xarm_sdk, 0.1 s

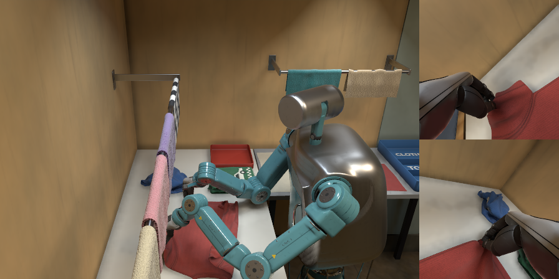R 554 -196 38, 12 0 -99, 40 -92 5, 0, tips 15 46 122, 21 54 125, 4 52 124. L 634 105 58, 8 0 -100, -100 0 -8, 0, tips 15 -44 122, 22 -54 125, 5 -53 123. Base. Camera 478 1131 986, -1 -89 -45, -100 1 0
right.set_servo_cartesian([553.7, -195.7, 38.2, 177.1, -6.4, 23.8])
right.set_gripper_position(0)
right.move_thumb(15.4, 45.9, 122.3)
right.move_index(21.4, 53.6, 124.9)
right.move_middle(4.1, 52.4, 123.5)
left.set_servo_cartesian([633.8, 104.7, 57.8, -175.2, 0.1, -90.0])
left.set_gripper_position(0)
left.move_thumb(14.9, -44.0, 122.1)
left.move_index(21.7, -53.5, 125.3)
left.move_middle(4.8, -53.4, 123.5)
base.move(0.0, 0.0, 0.0)

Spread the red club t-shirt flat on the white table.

right.set_servo_cartesian([553.7, -195.7, 37.2, 177.0, -6.3, 23.8])
right.move_thumb(19.9, 72.3, 108.0)
right.move_index(19.2, 34.0, 115.2)
right.move_middle(4.8, 44.1, 119.1)
left.set_servo_cartesian([633.8, 104.8, 56.8, -175.2, 0.1, -90.0])
left.move_thumb(19.7, -69.8, 108.0)
left.move_index(19.2, -32.1, 114.1)
left.move_middle(5.0, -45.7, 119.7)
